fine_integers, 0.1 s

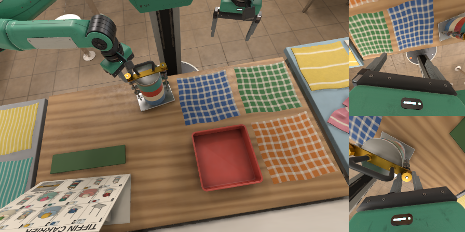R 403 -198 230, 0 1 -100, 73 -68 -1, 28. L 376 207 331, 0 -1 -100, -36 -93 1, 110. Base. Camera 816 -29 763, -36 -1 -93, 14 99 -6
40335,-19817,22951,-28733,-12516,8,2813,37551,20661,33091,30821,-5665,-19,11000,0,0,0

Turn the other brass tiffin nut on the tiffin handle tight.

40358,-19815,22975,-28773,-12387,30,2448,37538,20689,33078,30812,-5663,-18,11000,21,13,3
